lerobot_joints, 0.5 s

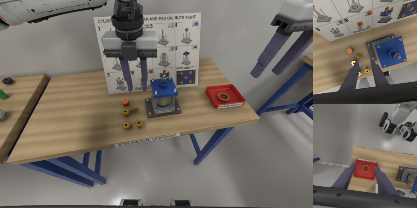R joints 123 54 -105 91 -70 102 -154, 463 -322 199, 0 0 -100, -19 98 0, 62. L joints 105 21 -91 88 -75 95 68, 464 66 132, -1 0 -100, 1 -100 0, 37. Torso joints 280. Base. Head 0 50. Camera 147 1 424, 64 1 -77, 1 -100 0
{"right_j1.pos": 123.5, "right_j2.pos": 54.2, "right_j3.pos": -105.1, "right_j4.pos": 91.4, "right_j5.pos": -70.5, "right_j6.pos": 101.9, "right_j7.pos": -154.4, "right_grip.pos": 49, "left_j1.pos": 105.2, "left_j2.pos": 21.2, "left_j3.pos": -91.2, "left_j4.pos": 88.5, "left_j5.pos": -75.2, "left_j6.pos": 95.0, "left_j7.pos": 68.2, "left_grip.pos": 29, "t1.pos": 279.8, "forward.pos": 0.0, "left.pos": 0.0, "turn_left.pos": 0.0, "pan.pos": 0.5, "tilt.pos": 50.3}

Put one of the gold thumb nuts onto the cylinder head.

{"right_j1.pos": 123.5, "right_j2.pos": 54.2, "right_j3.pos": -105.1, "right_j4.pos": 91.4, "right_j5.pos": -70.5, "right_j6.pos": 102.0, "right_j7.pos": -154.4, "right_grip.pos": 49, "left_j1.pos": 103.9, "left_j2.pos": 24.9, "left_j3.pos": -94.7, "left_j4.pos": 91.1, "left_j5.pos": -74.7, "left_j6.pos": 90.3, "left_j7.pos": 106.0, "left_grip.pos": 29, "t1.pos": 279.8, "forward.pos": -0.1, "left.pos": 0.0, "turn_left.pos": 0.0, "pan.pos": 0.5, "tilt.pos": 50.3}
